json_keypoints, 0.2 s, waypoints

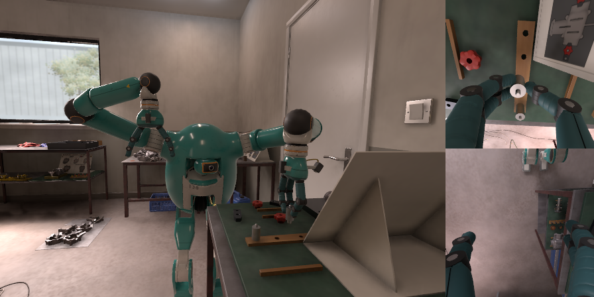R 369 -199 1084, 0 0 -100, 0 100 0, 126, tips 0 -75 146, 12 74 147, -12 74 147. L 610 210 957, 0 -2 -100, 100 1 0, 13, tips 0 15 145, 12 -13 146, -12 -16 147. Base. Camera 1124 -63 1178, -98 15 -10, 15 99 2
{"right": {"points": [369.4, -199.4, 1204.1, 369.4, -272.4, 1084.0, 369.5, -126.3, 1084.2], "thumb": [0.0, -74.9, 145.6], "index": [11.5, 73.6, 146.7], "middle": [-11.5, 73.6, 146.7]}, "left": {"points": [611.0, 212.4, 1077.4, 626.8, 209.7, 957.3, 594.1, 209.4, 957.5], "thumb": [0.0, 15.2, 145.4], "index": [11.5, -13.3, 146.2], "middle": [-11.5, -15.7, 147.1]}, "base": [0.0, 0.0, 0.000]}

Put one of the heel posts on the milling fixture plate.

{"right": {"points": [369.3, -199.0, 1203.4, 369.2, -272.1, 1083.5, 369.2, -126.0, 1083.4]}, "left": {"points": [599.4, 258.7, 1099.3, 608.6, 256.1, 979.3, 588.6, 256.0, 979.4], "thumb": [0.0, 4.7, 141.4], "index": [11.5, -6.8, 144.2], "middle": [-11.5, -6.3, 143.6]}, "base": [0.0, 0.0, -0.001]}
